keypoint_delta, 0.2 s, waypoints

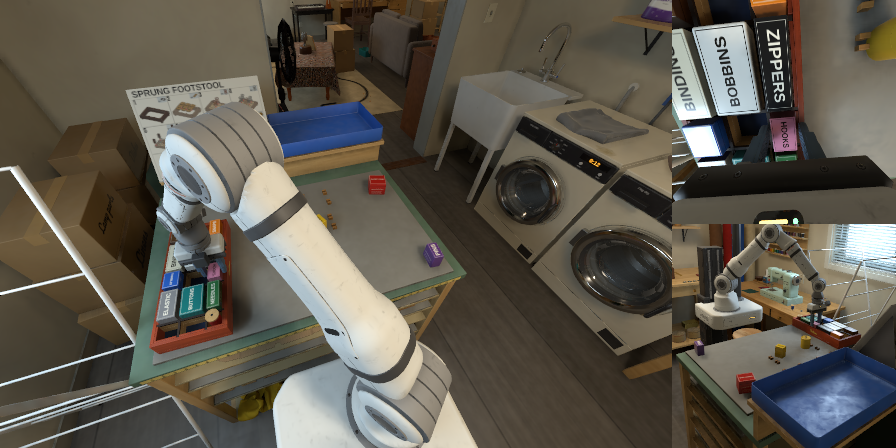R -346 637 415, 0 100 0, 96 0 27, 41. Base. Camera 715, 0 73 68, 100 0 0

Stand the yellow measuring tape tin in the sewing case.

R500494500494501499506501502 B500500500
